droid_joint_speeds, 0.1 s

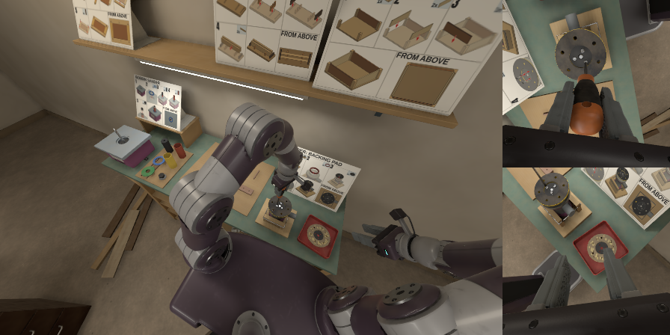R joints 40 2 31 127 59 42 33, 324 -245 380, 33 47 -82, 82 -58 -1, 44. L joints -20 15 32 100 0 32 82, 397 63 331, 1 0 -100, -88 48 -1, 33. Torso joints 967. Base. Camera 10 30 975, 55 25 -80, 42 -91 0

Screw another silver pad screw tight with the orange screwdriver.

[0.00, 0.00, 0.00, 0.00, 0.00, 0.00, 0.00, 0.53, -0.04, 0.05, -0.03, -0.05, -0.09, 0.08, 2.24, 1.00, 0.000, 0.000, 0.000, 0.00]
